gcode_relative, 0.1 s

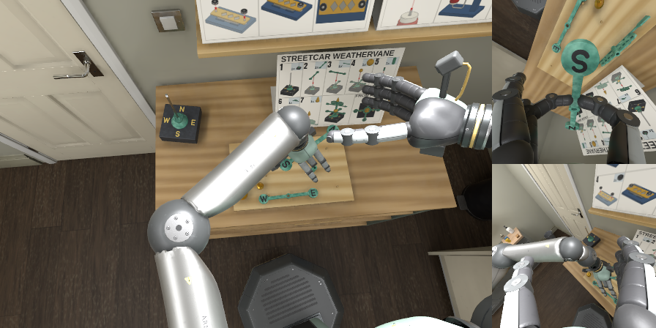R 491 -134 1512, 64 60 -47, 49 -80 -35, 126, tips 0 -75 145, 23 74 147, 0 74 147, -23 74 147. L 551 -139 1128, -2 -30 -95, 96 25 -9, 5, tips 0 14 129, 23 -80 145, 0 -9 131, -23 -79 145. Base. Camera 346 113 1960, 27 -10 -96, -36 -93 -1

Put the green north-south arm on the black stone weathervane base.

T1 G91 G1 X0.5 Y-0.3 Z-0.2
T2 G91 G1 X0.5 Y-0.2 Z-0.1 A0.0 B0.0 C0.0 S0.0
M100 (base) -1.9 5.2 -0.9
